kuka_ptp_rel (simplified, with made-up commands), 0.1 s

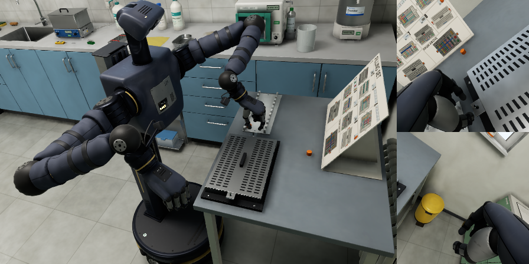R joints 107 88 -83 118 83 -78 31, 459 -401 1083, 0 0 -100, 100 0 0, 5, tips 15 33 124, 16 61 125, 6 44 74, -10 40 66, -21 39 59. L joints 112 39 -115 134 58 -81 109, 446 128 949, 0 1 -100, -99 -17 0, 12, tips 15 -27 125, 15 -67 125, 7 -42 72, -10 -40 65, -22 -40 58. Torso joints 654. Base. Camera 834 -765 1707, -48 63 -61, 85 52 -13

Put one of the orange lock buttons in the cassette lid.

R: PTP_REL {A1 -0.05, A2 0.07, A3 -0.04, A4 0.04, A5 -0.03, A6 0.09, A7 -0.01}
R: GRIP(4.9)
L: PTP_REL {A1 -0.08, A2 0.00, A3 -0.14, A4 -0.91, A5 -0.05, A6 0.54, A7 -0.71}
L: GRIP(12.6)
